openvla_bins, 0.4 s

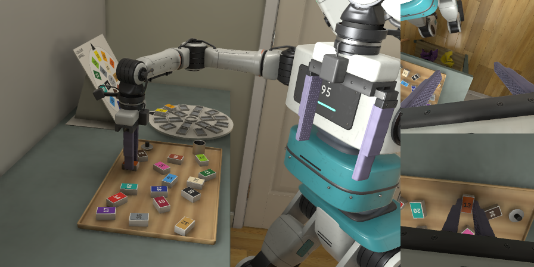R -193 79 1055, -8 91 41, 13 -40 91, 26. L 214 29 622, -8 91 42, 40 41 -82, 128. Base. Camera 551, 8 -91 -41

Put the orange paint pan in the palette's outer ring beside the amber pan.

135 90 129 127 137 132 44 128 128 128 128 128 128 255 128 128 128
